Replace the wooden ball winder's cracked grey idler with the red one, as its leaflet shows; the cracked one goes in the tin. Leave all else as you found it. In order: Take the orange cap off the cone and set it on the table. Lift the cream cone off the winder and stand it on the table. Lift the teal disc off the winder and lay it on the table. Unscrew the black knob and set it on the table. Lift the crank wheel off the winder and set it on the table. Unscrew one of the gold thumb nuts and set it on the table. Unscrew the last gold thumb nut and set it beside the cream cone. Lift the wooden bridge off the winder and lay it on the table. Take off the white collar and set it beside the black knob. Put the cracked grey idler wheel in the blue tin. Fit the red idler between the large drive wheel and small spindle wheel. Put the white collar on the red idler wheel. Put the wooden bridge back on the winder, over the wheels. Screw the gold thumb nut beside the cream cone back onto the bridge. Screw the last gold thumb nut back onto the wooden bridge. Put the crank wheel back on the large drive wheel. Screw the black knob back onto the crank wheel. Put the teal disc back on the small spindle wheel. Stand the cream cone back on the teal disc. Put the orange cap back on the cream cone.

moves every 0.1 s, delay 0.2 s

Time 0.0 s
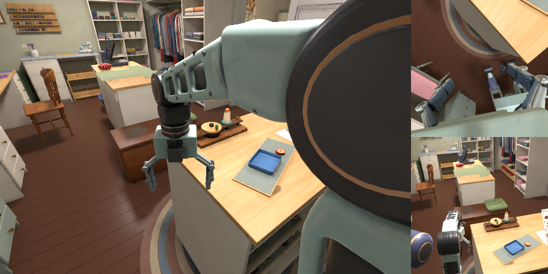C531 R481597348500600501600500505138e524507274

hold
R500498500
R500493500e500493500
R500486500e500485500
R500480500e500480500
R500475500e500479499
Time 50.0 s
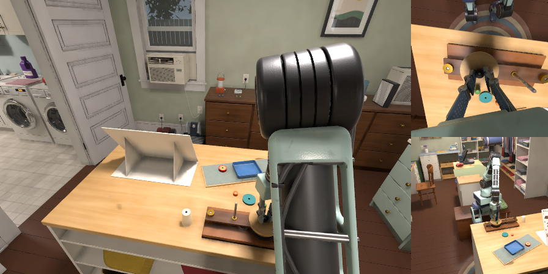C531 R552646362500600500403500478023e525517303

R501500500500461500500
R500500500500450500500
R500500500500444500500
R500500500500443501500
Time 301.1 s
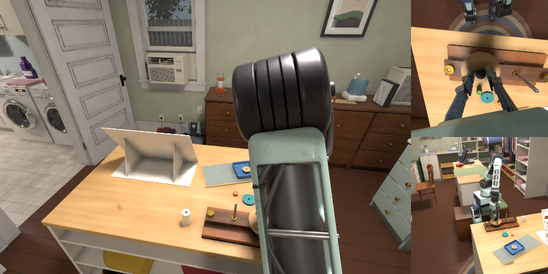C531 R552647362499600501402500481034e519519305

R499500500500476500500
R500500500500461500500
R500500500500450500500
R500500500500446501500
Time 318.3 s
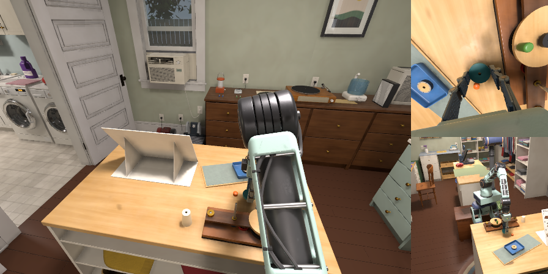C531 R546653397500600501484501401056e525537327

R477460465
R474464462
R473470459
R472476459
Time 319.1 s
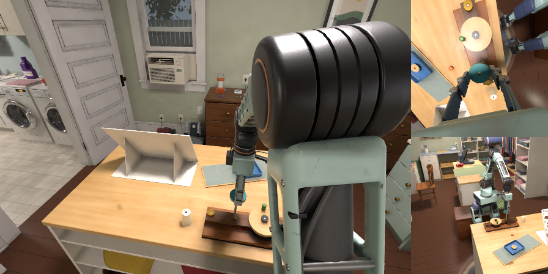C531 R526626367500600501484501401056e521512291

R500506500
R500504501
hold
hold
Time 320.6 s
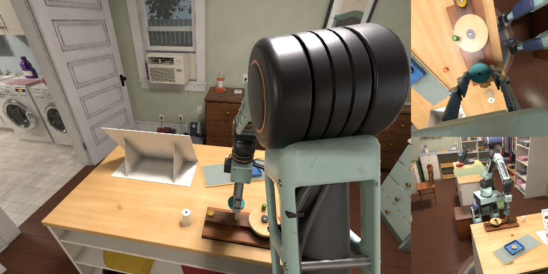C531 R525631366500600500484500401056e520513293

hold
hold
R500509500
R500520500
R500530500
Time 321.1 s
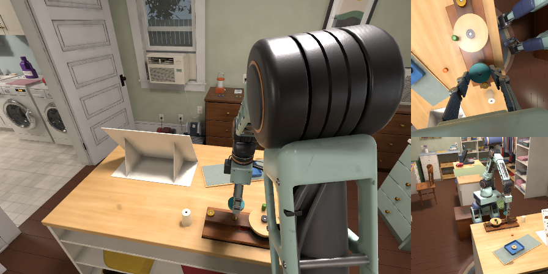C531 R526631366500600500484500401056e520513293

R500535500
R501529500
R500519500
R500511500
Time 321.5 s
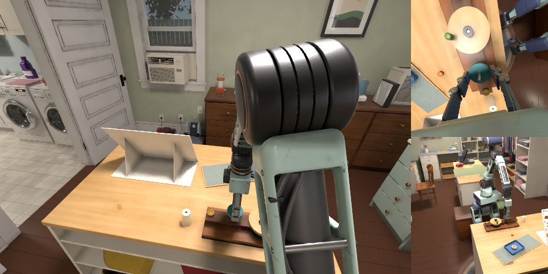C531 R525644366500600500484500401056e518516300

R500506500
R500503500
hold
hold
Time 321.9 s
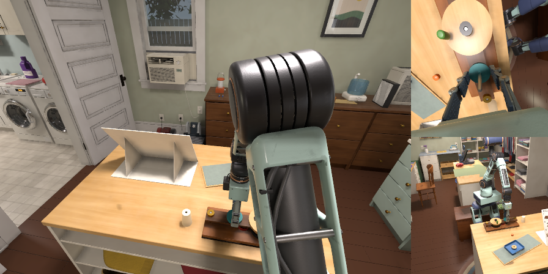C531 R525650366500600500484500401056e517518304

R500501499500500500517
hold
hold
R500501500
hold
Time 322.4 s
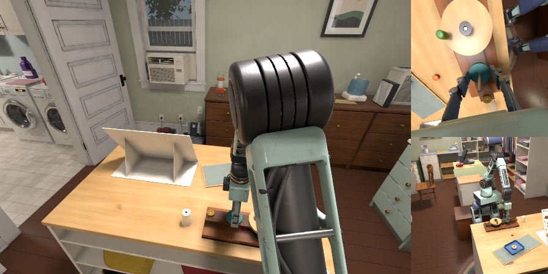C531 R525650366500600501484501401056e517518304

hold
hold
hold
hold
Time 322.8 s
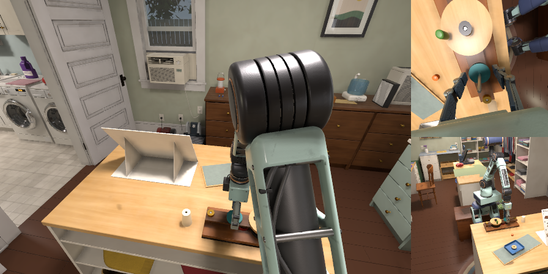C531 R525650366500600501484501401073e517519304

hold
R500493500
R500483500
R500471500
R500463500
R500460501
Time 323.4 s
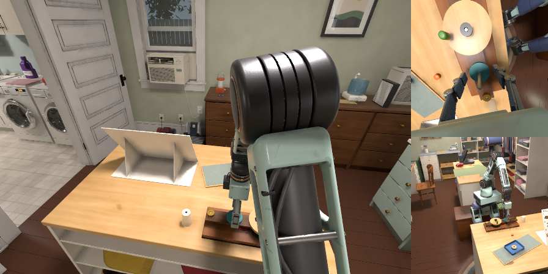C531 R526647366500600501484501401073e518517302

R498460501499500500482
R488469502
R476479504
R459494506
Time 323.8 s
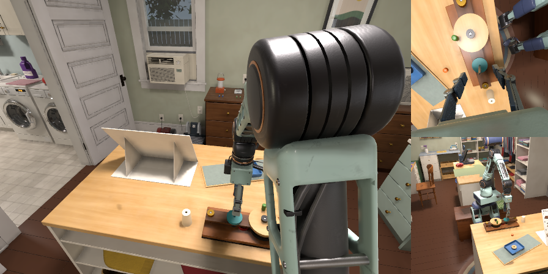C531 R525629366500600501484501401073e520512292

R448508507
R443517508
R445522508
R447527507
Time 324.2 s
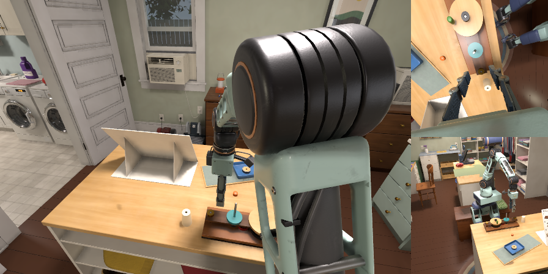C531 R509626368500600500484500401055e516513292

R451530506
R465529505
R478525503
R490518502
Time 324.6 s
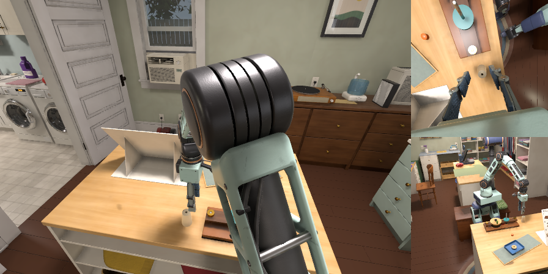C531 R486637371501600499484500401056e504520300

R498510501
R501506500
R500504500
hold
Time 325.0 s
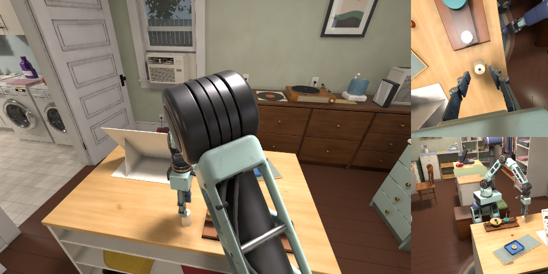C531 R479645372500600500484500401056e500524304

hold
hold
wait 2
R501505499
R501512498
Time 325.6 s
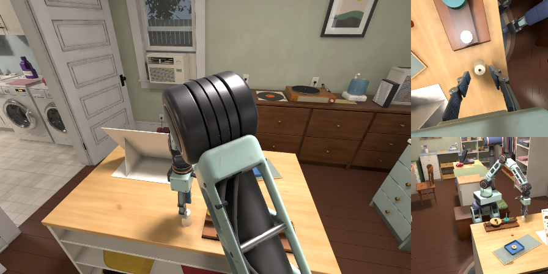C531 R479646372500600500484500401055e500524305

R500519499
R500523499
R501519500
R501511500
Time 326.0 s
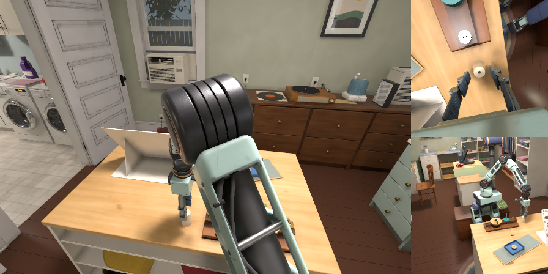C531 R479653372500600500484500401056e498527308

R500505500
hold
hold
R500500500500500500469
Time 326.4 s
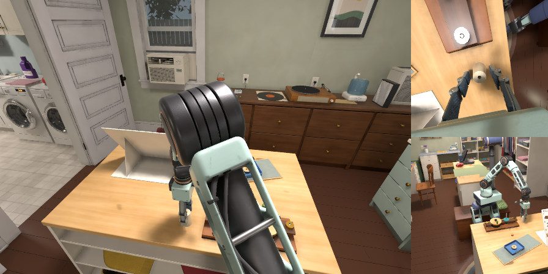C531 R480657372500600500484500401056e497529309

hold
hold
hold
hold
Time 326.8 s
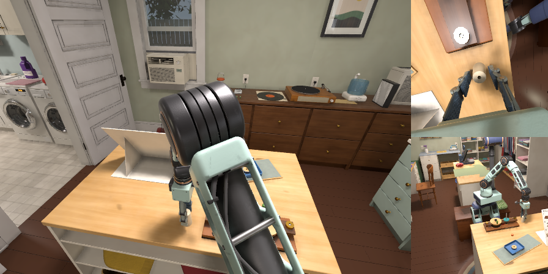C531 R480657372500600500484500401045e497529309

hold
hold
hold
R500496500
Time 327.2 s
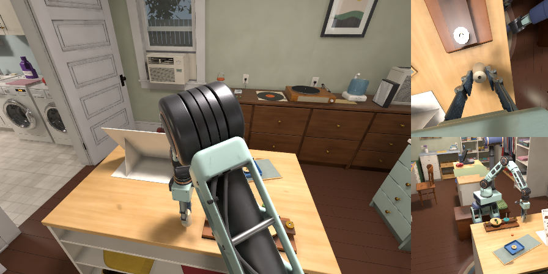C531 R480657372500600500484500401036e497529309

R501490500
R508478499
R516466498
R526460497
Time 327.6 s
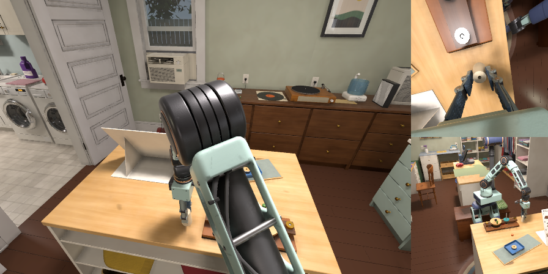C531 R480655372500600500484500401036e498528308

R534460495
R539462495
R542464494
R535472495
